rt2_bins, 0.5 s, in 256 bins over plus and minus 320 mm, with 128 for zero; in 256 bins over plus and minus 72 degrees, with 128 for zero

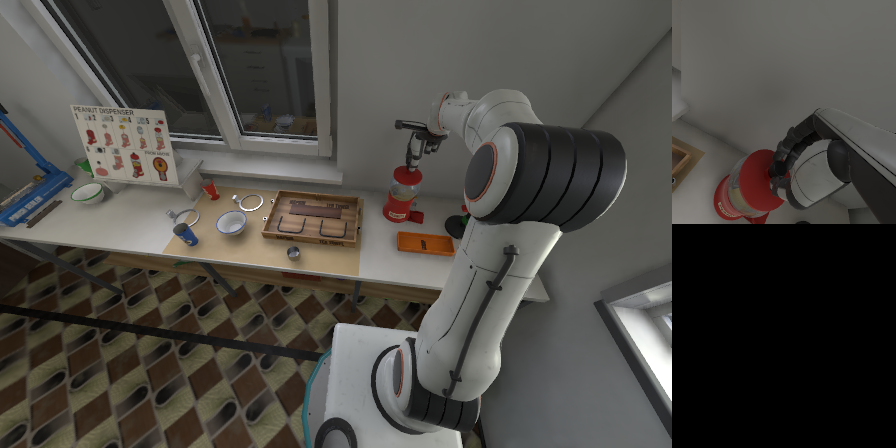R 747 -44 1063, 0 0 -100, 99 -10 0, 21, tips 21 43 176, 35 86 178, 9 85 177, -14 60 80, -31 59 72. Base. Camera 17 164 1589, 61 7 -79, 11 -99 0

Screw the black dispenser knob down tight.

0 128 128 128 128 128 78 242 128 128 128 128 128 128 128 128 128 128 128 128 128 128 128 128 128 128
